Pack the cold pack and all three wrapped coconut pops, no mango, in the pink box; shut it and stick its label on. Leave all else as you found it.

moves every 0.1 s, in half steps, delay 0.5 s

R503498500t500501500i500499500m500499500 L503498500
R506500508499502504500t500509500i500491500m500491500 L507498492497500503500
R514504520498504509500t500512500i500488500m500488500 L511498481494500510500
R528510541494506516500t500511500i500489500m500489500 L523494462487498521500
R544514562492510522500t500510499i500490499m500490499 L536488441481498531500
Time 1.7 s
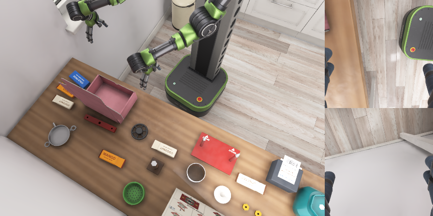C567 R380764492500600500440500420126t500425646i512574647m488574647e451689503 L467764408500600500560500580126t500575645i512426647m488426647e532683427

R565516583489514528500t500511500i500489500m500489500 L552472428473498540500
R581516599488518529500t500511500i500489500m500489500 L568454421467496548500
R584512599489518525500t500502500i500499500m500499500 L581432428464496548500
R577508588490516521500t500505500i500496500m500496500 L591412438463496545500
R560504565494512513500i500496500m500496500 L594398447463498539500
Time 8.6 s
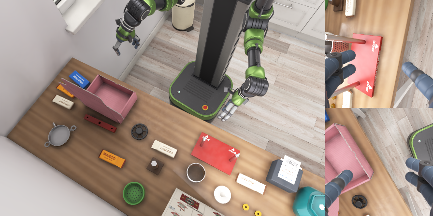C567 R442717418485599504580510560077t500453646i512547647m488547647e504700496 L561754345450578462533558575067t500543645i512458647m488458647e594700441

B534563515
B532559515
L500498503 B530554513
B527548512
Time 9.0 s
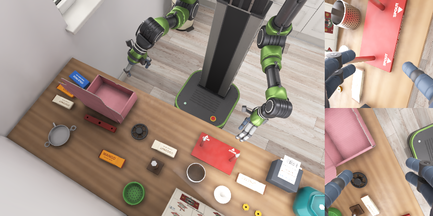C567 R457717387484599504577510563077t500453646i512547647m488547647e516700469 L579754320452578460530558576067t500543645i512458647m488458647e608700418

B524542510
B519535509
B515527507
B510518505
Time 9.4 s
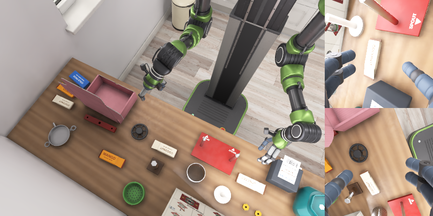C567 R475717357484599503574510566077t500453646i512547647m488547647e529700441 L599754295453578458526557578067t500543645i512458647m488458647e624700394

B505509502
hold
hold
hold
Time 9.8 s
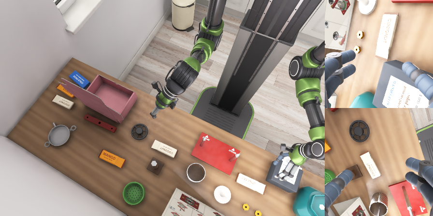C567 R486717338484599503572510568077t500453646i512547647m488547647e539700422 L613754279454578457524557578067t500543645i512458647m488458647e635700378

hold
hold
hold
hold
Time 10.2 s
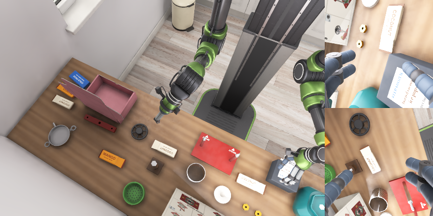C567 R489717334484599503572510569077t500453646i512547647m488547647e542700417 L616754276455578457524558578067t500543645i512458647m488458647e639700373

hold
hold
hold
hold
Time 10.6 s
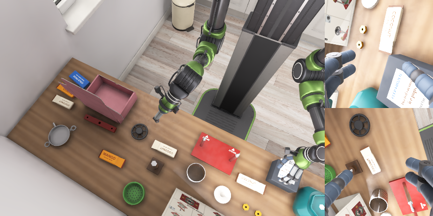C567 R488717334484599503572510569077t500453646i512547647m488547647e542700416 L615754276455578456524558578067t500543645i512458647m488458647e639700373

hold
L489508498504500498500
L474516493508502494500
L451534486515502486500
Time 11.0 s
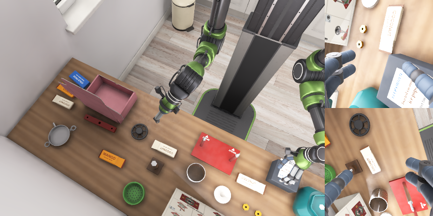C567 R489717334484599503572510569077t500453646i512547647m488547647e542700416 L615754276455578456524558578067t500543645i512458647m488458647e639700373

L429552478518504479500
L408572468523504467500
L397584461525504459500
L397586461527504454500
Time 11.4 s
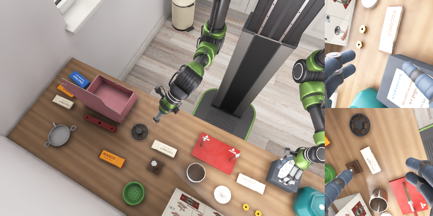C567 R489717334484599503572510569077t500453646i512547647m488547647e542700416 L615755276455578457524557579067t500543645i512458647m488458647e639700373

L404580464522504456500
L424562474519504463500
L443544483515504473500
L468524491
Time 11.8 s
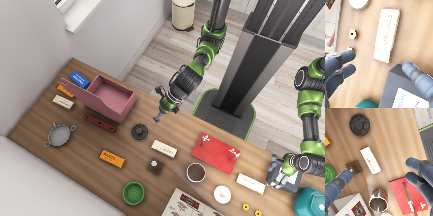C567 R489717334484599503572510569077t500453646i512547647m488547647e542700416 L604763273465587466532545584068t500543645i512458647m488458647e639701363

hold
hold
hold
L502498501500500500500
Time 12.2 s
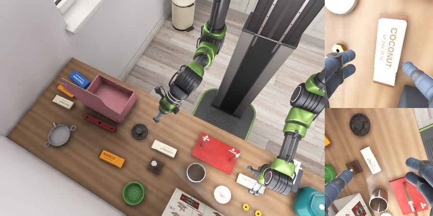C567 R488717334484599503572510569077t500453646i512547647m488547647e542700416 L590776267486597478542526587068t500543645i512458647m488458647e629698341

hold
L502500504505500497500t500497500i500502500m500502500
L502502507511500494500t500493500i500505500m500505500
L505508510520500489500t500497500i500502500m500502500
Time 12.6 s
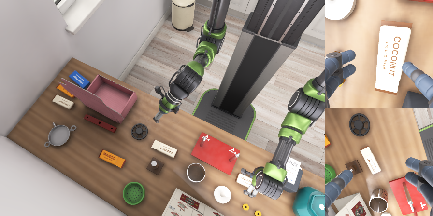C567 R489717334484599503572510569077t500453646i512547647m488547647e542700417 L587778266490598481544521588068t500543645i512458647m488458647e624695334

L507516514529498485500t500501500i500499500m500499500
L508526515529498485500i500498500m500498500
L508538512522498490500
L505540510514500493500
L503534505
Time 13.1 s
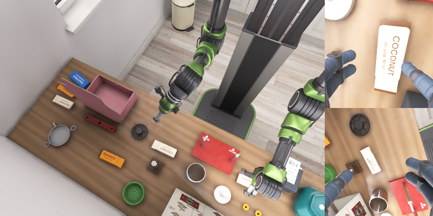C567 R489717334484599503572510569077t500453646i512547647m488547647e542700417 L587779266491598484544519588063t500541645i512460647m488460647e623695333

L502522504
hold
hold
hold
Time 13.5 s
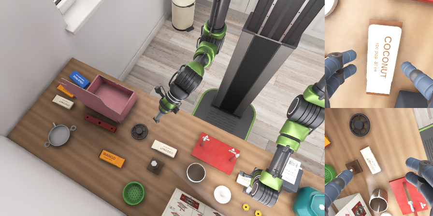C567 R489717334484599503572510569077t500453646i512547647m488547647e542700417 L588782269499600497544503590064t500541645i512460647m488460647e618690324

hold
Lt500496500i500504500m500504500
Lt500488500i500512500m500512500
Lt500492500i500508500m500508500
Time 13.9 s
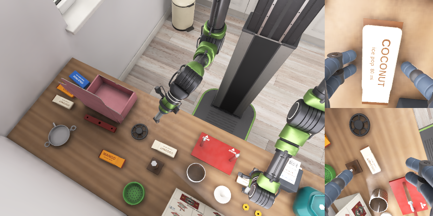C567 R489717334484599503572510569077t500453646i512547647m488547647e542700417 L588787269500600500544500590064t500541645i512460647m488460647e615687319

Li500503500m500503500
Lt500497500i500503500m500503500
hold
Lt500493499i500506499m500506499
Lt500489497i500508498m500508498
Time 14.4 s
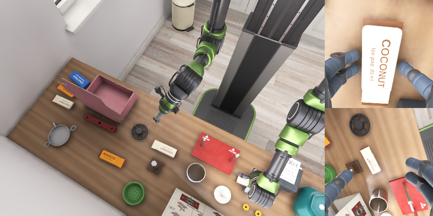C567 R489717334484599503572510569077t500453646i512547647m488547647e542700417 L588787269500600500544500590051t500535646i512466647m488466647e615687318

R502500504 Li500508498m500508498
R508510512 L502488501499500502500t500489497i500509498m500509498
R514524523501498498500 L500478500496502502500
R527546542501496496500 L502464489492508506500
R538566560502494494500 L502458470488518508500t500490498
R550588580502492494500 L504458443484536512500
R559602591504490493500 L504464422481552516500
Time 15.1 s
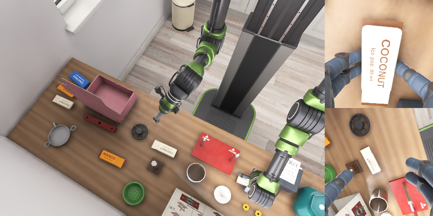C567 R489717334484599503572510569077t500453646i512547647m488547647e542700417 L589787269500600500544500590043t500530645i512469646m488470646e615687319

R562612596504490493500 L508468427483566517500
R564612598502490491500 L509466450483576517500
R559606591502490491500 L513454503486580517500
R553592583504490493500 L517440557488582516500
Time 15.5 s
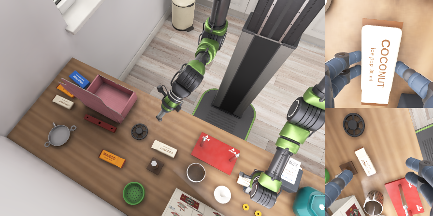C567 R492723339486599503571508570077t500453646i512547647m488547647e545700424 L589783267498600497547503588043t500530645i512469646m488470646e618689323

R540572567 L523426602491580513500
R529550549501496496500 L523418626492580512500
R518528529 L521416640492576512500
L517420645492570512500
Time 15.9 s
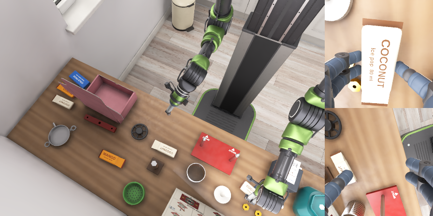C567 R501740353489599504568504574077t500453646i512547647m488547647e553695442 L589778256487599491571516569043t500530645i512470646m488470646e619689322

R503504503 L511430650492558512500
L502442653490546512500
L494454659488530511500
L490462664485520511500
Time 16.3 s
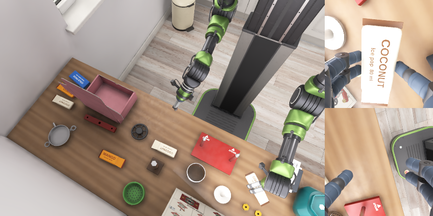C567 R508753364492600506564501576077t500453646i512547647m488547647e558690454 L592768267475597493591526531043t500530645i512470646m488470646e628698342

L486468665484512512500
L486472663484508512500
L485476654487506512500
L489478638488506511500
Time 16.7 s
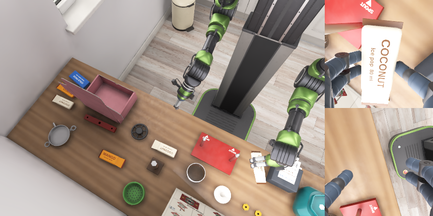C567 R509754366493600505564500577077t500453646i512547647m488547647e559689455 L593757290468595499595532497043t500530645i512470646m488470646e640700364

L491482608489504509500
L493488578493504508500
L495494546
hold
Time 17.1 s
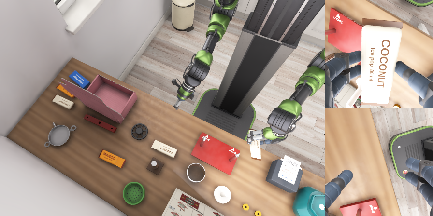C567 R509754366493600505564500577077t500453646i512547647m488547647e559689455 L591751315462592493592537485043t500530645i512470646m488470646e658696381

hold
L499500504
hold
hold
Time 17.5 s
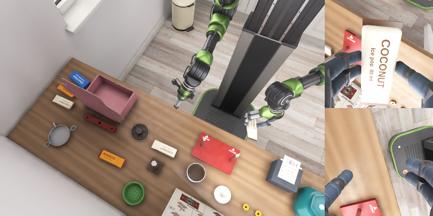C567 R509754366493600505564500577077t500453646i512547647m488547647e559689455 L590748334458590488590540480043t500530645i512470646m488470646e676691379

hold
hold
L497500500
R498500499
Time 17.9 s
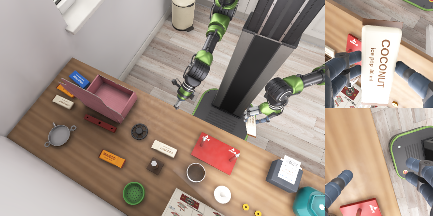C567 R509754366493600505564500577077t500453646i512547647m488547647e559689455 L589748337456589489589541480043t500530645i512470646m488470646e679690377

hold
L498500499
hold
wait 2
B500499500
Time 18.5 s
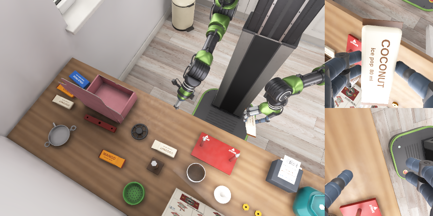C567 R509754366493600505564500577077t500453646i512547647m488547647e559689455 L589748337456589489589541480043t500530645i512470646m488470646e678690377

B501494500
B502488500
R499500502 B504481500
B505474499
B506467499
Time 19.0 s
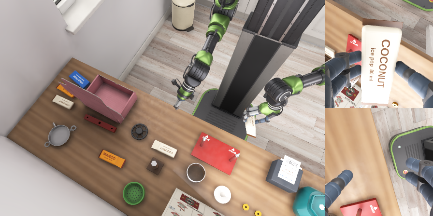C567 R509754366493600505564500577077t500453646i512547647m488547647e559689454 L589748337456589489589541480043t500530645i512470646m488470646e678690377

B506461499
B507456499
B508451499
B509446499
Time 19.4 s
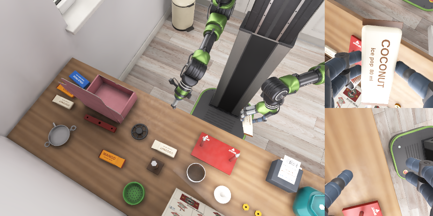C567 R505754367493600505564500577077t500453646i512547647m488547647e555689456 L584748338456589489589541480043t500530645i512470646m488470646e674690378

B510441499
B511437499
B512434499
B512431499
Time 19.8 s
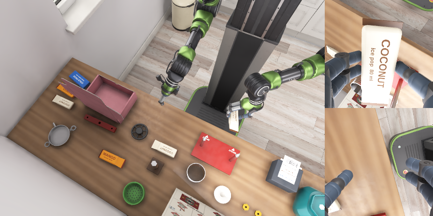C567 R488754373493600505565500576077t500453646i512547647m488547647e541689461 L568748344456589489589541480043t500530645i512470646m488470646e659691383

B512429499
B512427499
B512426498
B512426498
